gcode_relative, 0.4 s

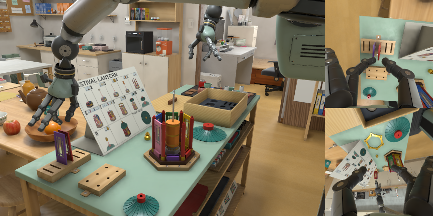R 504 -395 1127, 11 48 -87, -97 24 1, 59, tips 0 -39 145, 23 102 130, 0 37 146, -23 102 129. L 732 226 985, 16 1 -99, -3 -100 -2, 12, tips 0 16 145, 23 -100 131, 0 -14 147, -23 -103 129. Base. Camera 78 792 1310, 43 -84 -33, -89 -46 1

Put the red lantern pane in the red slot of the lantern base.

T2 G91 G1 X1.0 Y0.9 Z-3.0 A0.0 B0.0 C0.0 S12.7
